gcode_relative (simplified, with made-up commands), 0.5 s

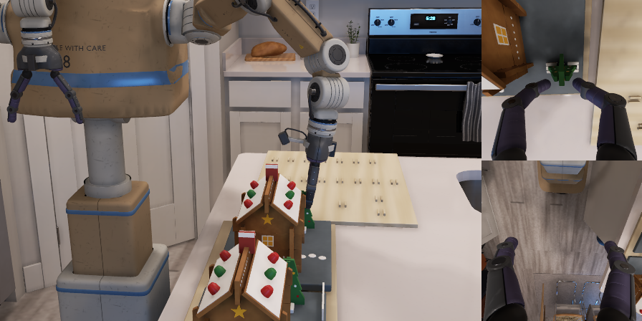R 347 8 290, 0 0 -100, 0 100 0, 126, tips 0 -74 146, 0 74 147. L 272 552 97, 0 -15 -99, -100 0 0, 32, tips 0 24 146, 0 -24 146. Base. Camera 1588 587 604, -94 -13 -30, -13 99 -2

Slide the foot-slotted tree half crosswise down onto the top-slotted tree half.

T1 G91 G1 X0.1 Y0.2 Z0.0
T2 G91 G1 X-53.7 Y23.7 Z62.8 A0.4 B1.2 C-0.4 S32.2
